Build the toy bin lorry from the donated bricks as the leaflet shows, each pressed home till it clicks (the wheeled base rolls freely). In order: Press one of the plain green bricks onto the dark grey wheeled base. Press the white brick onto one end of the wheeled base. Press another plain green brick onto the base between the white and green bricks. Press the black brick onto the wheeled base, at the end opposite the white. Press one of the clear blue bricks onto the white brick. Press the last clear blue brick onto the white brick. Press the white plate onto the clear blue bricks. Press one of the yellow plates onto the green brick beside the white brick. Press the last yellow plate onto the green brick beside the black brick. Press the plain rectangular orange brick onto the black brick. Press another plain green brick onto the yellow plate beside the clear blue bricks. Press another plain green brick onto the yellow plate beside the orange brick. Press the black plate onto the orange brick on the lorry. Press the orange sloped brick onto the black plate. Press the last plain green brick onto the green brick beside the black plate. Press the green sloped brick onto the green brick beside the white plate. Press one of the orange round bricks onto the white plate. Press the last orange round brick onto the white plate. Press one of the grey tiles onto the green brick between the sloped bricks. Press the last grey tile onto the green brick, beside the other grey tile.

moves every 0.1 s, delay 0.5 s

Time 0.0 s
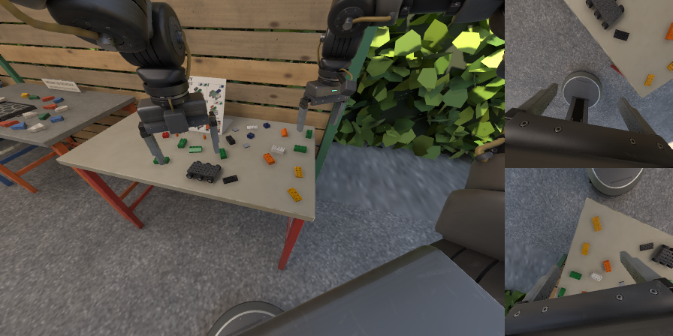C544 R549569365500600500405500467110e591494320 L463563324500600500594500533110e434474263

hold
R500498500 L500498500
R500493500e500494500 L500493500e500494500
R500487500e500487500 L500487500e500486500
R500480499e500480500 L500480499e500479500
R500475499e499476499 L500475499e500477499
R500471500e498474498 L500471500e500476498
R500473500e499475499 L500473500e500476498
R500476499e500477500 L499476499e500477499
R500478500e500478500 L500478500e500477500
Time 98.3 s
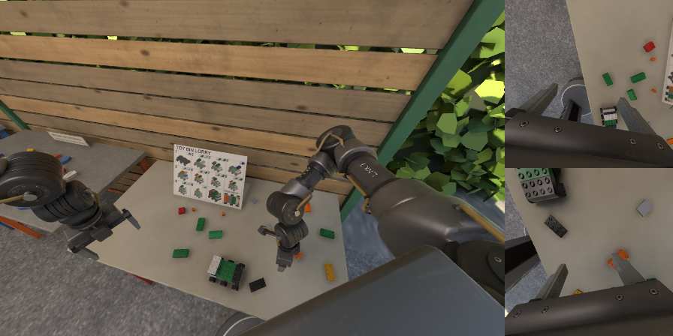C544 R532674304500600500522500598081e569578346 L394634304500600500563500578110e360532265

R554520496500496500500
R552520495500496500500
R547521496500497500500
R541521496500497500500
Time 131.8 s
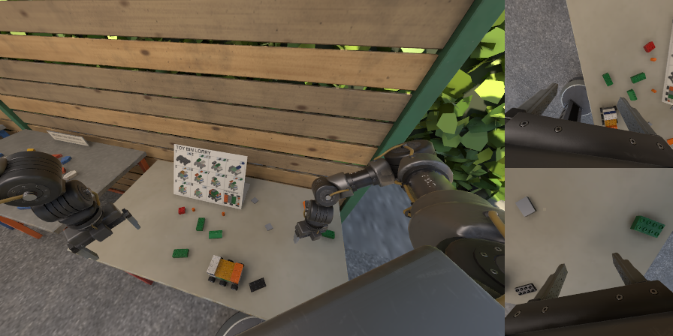C544 R561683328500600500599500517086e612576329 L393633304500600500563501578110e360532265

R531524513501516500500
R519523508500511500500
R509518504500506500500
R501510501
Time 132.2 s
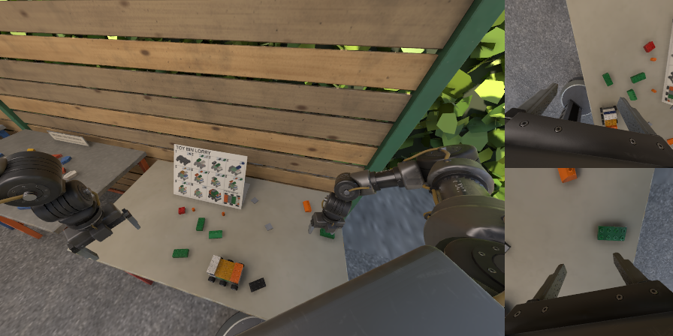C544 R580685336500600499599500490086e623572321 L393633304500600500563500578110e360532265

hold
hold
hold
hold
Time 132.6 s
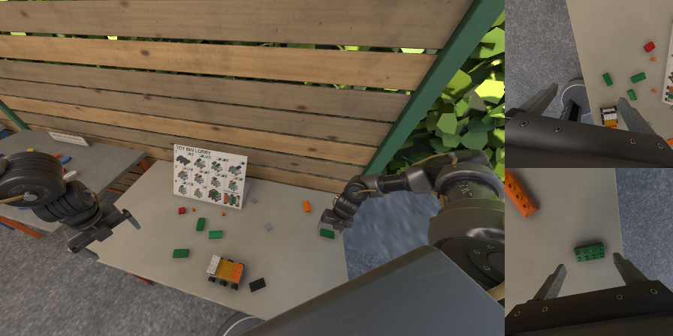C544 R590693340500600500596500471086e623576319 L393634304500600500563501578110e360532265

R499510500
R498519500
R498522499
R499517500
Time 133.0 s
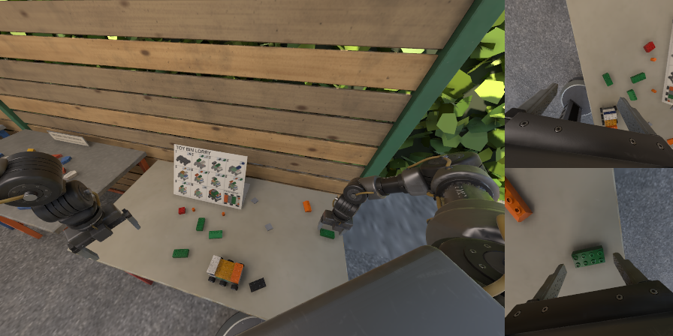C544 R591695340500600500595500470086e623576320 L394634304500600500563500578110e360532265

R500510500
hold
hold
R500500500500500500465
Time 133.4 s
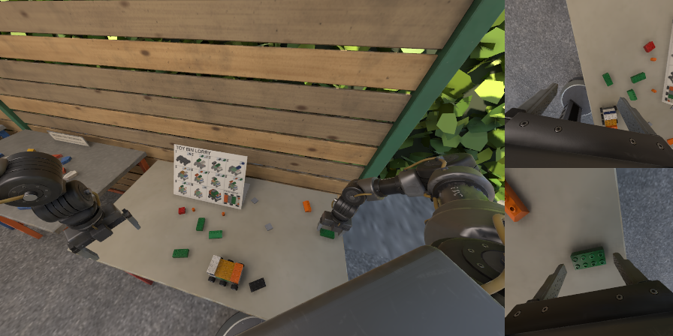C544 R590699340500600500596500470086e621580321 L393634304500600500563501578110e360532265

hold
hold
hold
hold
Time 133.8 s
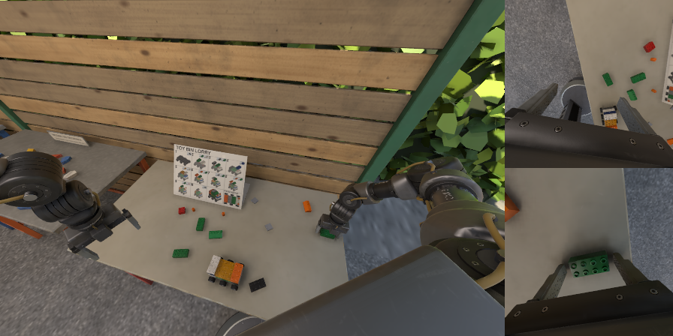C544 R590703340500600500596500470086e619582321 L393634304500600500563501578110e360532265

hold
hold
hold
R499487500
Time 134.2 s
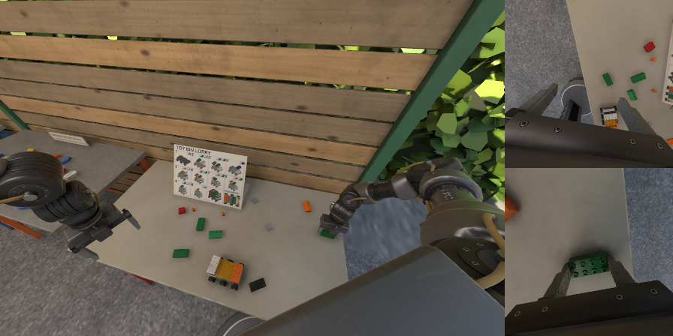C544 R590703340500600500596500470063e620582321 L393634304500600500563501578110e360532265

R497475499500499500500
R484468494500493500500
R468470488500486500500
R454478485500482500500e485493516
R447487483500480500500
R445492482500479500500
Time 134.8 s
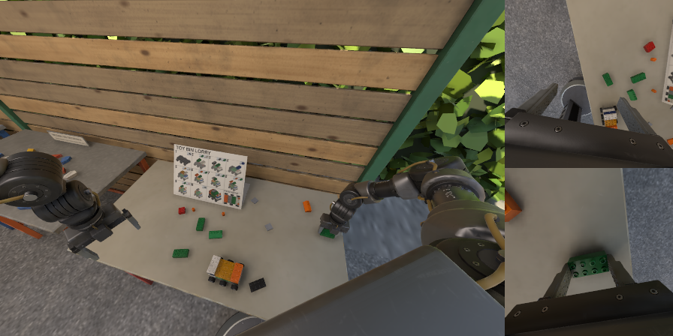C544 R590700340500600500596500470062e620581321 L393634304500600500563501578110e360532265

R445494481499479500500
R445494482500479500500
R445494482500480500500
R445493481500480500500e448508524
